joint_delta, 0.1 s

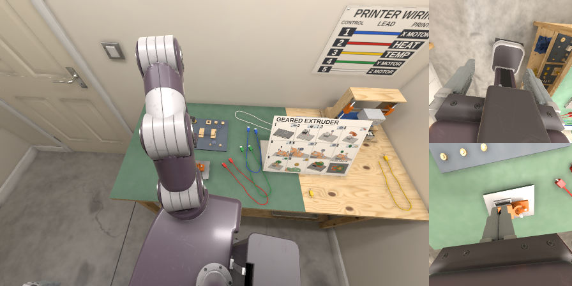R joints 71 24 30 123 -2 3 -165, 147 -441 985, 0 -1 -100, -99 -10 0, 5. L joints -8 16 23 113 0 28 8, 387 145 1072, 0 0 -100, 0 -100 0, 94. Torso joints 841. Base. Head -79 58. Camera -46 -69 1703, 10 -52 -85, -98 -18 0

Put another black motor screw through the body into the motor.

R472537503525438440534495 L500500500500501500499500 B500500500
